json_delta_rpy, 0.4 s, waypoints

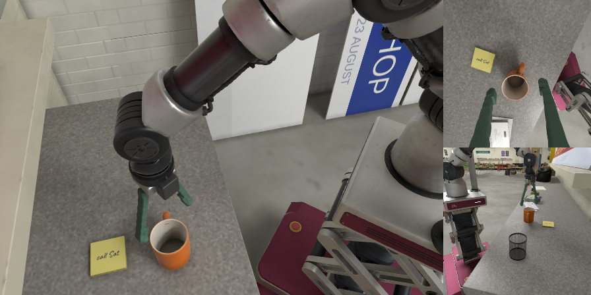R 448 381 924, 1 0 -100, -23 -97 -1, 96. Camera 193 591 1516, 33 -55 -77, -86 -52 0

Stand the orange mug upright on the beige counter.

{"arm": {"position": {"x": -12.0, "y": 11.6, "z": -14.8}, "rotation": {"roll": 0.5, "pitch": 0.3, "yaw": -1.0}}}
